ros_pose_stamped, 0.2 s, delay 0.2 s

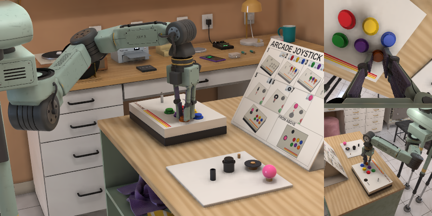R 659 -59 82, 0 0 -100, 46 -89 0, 23. Base. Camera -41 -1439 602, 39 87 -31, 90 -43 -5
pose: {position: {x: 0.6590, y: -0.0588, z: 0.0821}, orientation: {x: 0.971, y: 0.239, z: -0.001, w: 0.002}}
gripper: {position: 0.0229}
base: {forward: 0.0000, left: 0.0000, turn_left: 0.000}

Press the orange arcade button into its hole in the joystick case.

pose: {position: {x: 0.6590, y: -0.0598, z: 0.0861}, orientation: {x: 0.971, y: 0.239, z: -0.001, w: 0.002}}
gripper: {position: 0.0379}
base: {forward: -0.0001, left: 0.0000, turn_left: 0.000}
